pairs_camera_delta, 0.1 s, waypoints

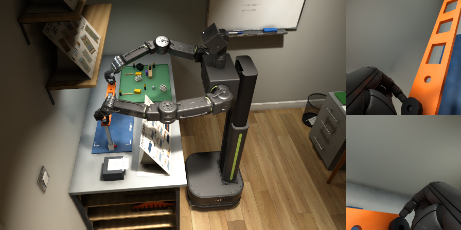R -408 -216 1866, 2 72 70, -87 -33 36, 20, tips 11 16 104, 13 61 106, 6 37 57, -7 33 51, -18 33 46. L -389 33 1605, 2 73 68, 84 36 -41, 21, tips 12 -16 104, 12 -61 105, 6 -37 56, -8 -33 51, -18 -33 46. Base. Camera 1386, -2 -72 -69

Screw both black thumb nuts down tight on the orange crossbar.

R: position x=+1 y=+0 z=+0 rotation rx=-0.7 ry=-20.3 rz=-20.2 grip=+3 thumb thumb_x=+1 thumb_y=-2 thumb_z=+0 index index_x=+0 index_y=+2 index_z=+0 middle middle_x=+0 middle_y=+0 middle_z=+5 ring ring_x=+0 ring_y=+0 ring_z=+1 little little_x=+0 little_y=-1 little_z=+3 | L: position x=+3 y=-1 z=+1 rotation rx=+0.1 ry=-20.4 rz=-19.7 grip=+2 thumb thumb_x=+0 thumb_y=+0 thumb_z=+0 index index_x=+0 index_y=-2 index_z=+0 middle middle_x=-1 middle_y=+0 middle_z=+5 ring ring_x=+0 ring_y=+0 ring_z=+2 little little_x=+1 little_y=+0 little_z=+1 | base forward=+0 left=+0 turn_left=+0.0
